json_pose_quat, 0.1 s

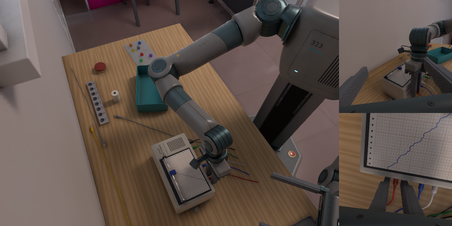R 567 -138 51, 7 12 -99, -52 -84 -14, 24. L 616 32 287, 17 -97 -16, -98 -18 6, 128. Base. Camera 892 -102 948, -44 -32 -84, -57 82 -1
{"right": {"position": [0.567, -0.138, 0.051], "rotation": [0.069, -0.960, 0.270, -0.019], "gripper": 0.024}, "left": {"position": [0.616, 0.032, 0.287], "rotation": [0.430, 0.598, -0.473, 0.483], "gripper": 0.128}, "base": [0.000, 0.000, 0.000]}

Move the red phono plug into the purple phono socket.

{"right": {"gripper": 0.000}}
